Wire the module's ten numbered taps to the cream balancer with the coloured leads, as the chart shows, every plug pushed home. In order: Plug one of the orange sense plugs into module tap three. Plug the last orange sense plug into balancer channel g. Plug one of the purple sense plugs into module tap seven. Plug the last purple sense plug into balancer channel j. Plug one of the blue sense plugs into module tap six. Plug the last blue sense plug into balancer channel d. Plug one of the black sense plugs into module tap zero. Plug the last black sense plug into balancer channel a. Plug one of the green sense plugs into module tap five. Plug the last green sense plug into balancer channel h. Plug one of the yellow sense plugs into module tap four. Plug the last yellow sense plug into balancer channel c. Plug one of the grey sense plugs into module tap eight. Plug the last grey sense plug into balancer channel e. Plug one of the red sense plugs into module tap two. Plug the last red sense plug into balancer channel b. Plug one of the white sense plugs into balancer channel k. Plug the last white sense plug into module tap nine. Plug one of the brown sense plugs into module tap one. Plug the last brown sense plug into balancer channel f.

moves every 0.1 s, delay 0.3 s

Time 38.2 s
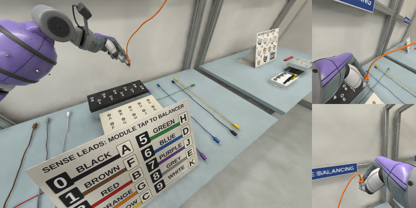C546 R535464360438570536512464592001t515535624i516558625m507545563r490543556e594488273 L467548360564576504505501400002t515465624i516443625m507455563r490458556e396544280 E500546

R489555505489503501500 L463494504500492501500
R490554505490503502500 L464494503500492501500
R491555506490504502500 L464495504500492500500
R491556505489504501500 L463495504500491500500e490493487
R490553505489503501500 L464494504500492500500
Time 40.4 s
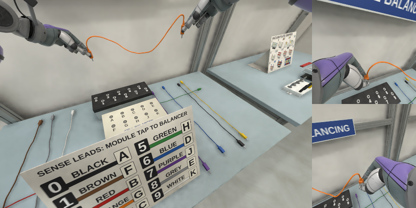C546 R525521365438577516526500597001t515536624i516558625m507545563r490543556e599503283 L429542365560577523535500406002t515465624i516443625m507455563r490458556e385539266 E500546

B519484530
B509492515
Li502513495r500499500
hold
hold
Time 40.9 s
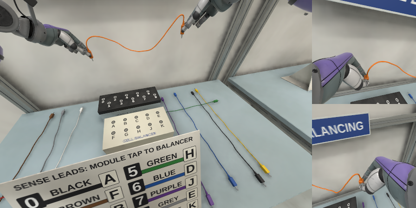C546 R525521365438577516525500597001t515536624i516558625m507545563r490543556e598503279 L429542365560577522535500406002t515465624i516443625m507455563r490458556e385539266 E500546

Lt502485495
hold
hold
hold
hold
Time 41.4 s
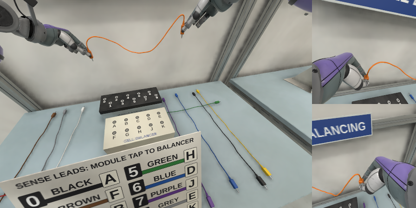C546 R525521365438577516526500597001t515536624i516558625m507545563r490543556e599503279 L429542365560576523535500406002t515465624i516443625m507455563r490457556e385539267 E500546

hold
hold
hold
hold
R492505499500499500500 L504503494500503500500
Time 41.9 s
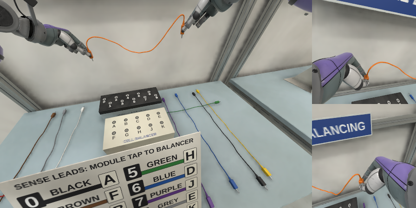C546 R525521365438577516526500597001t515536624i516558625m507545563r490543556e599503279 L429542365560577522535500406001t515465624i516443625m507455563r490457556e385539267 E500546

R483511498500498500500 L509506488500506500500
R471520497500497500500 L514510479500510500500
R461527496500496500500 L519513471500514500500
R456531495500495500500 L522515467500516500500
R455530495500495500500 L523515467500516500500
R455531495500495500500e477504518 L524516467499516500500
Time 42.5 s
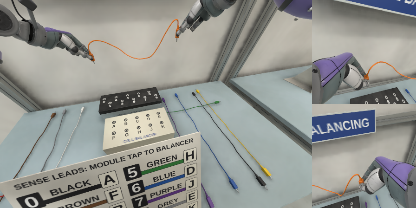C546 R516527364437577514522500597001t515536624i516558625m507545563r490543556e595505283 L433545358562577516524501403001t515465624i516443625m507455563r490457556e382540262 E500546

R456530495500496500500 L523515468499516499500
R455530494500496500500 L523515467500516499500
R455531495500495500500 L523515467500516500500
R455531495500495501500 L524515466499517500500
R456531495501496501500 L524515467499517499500
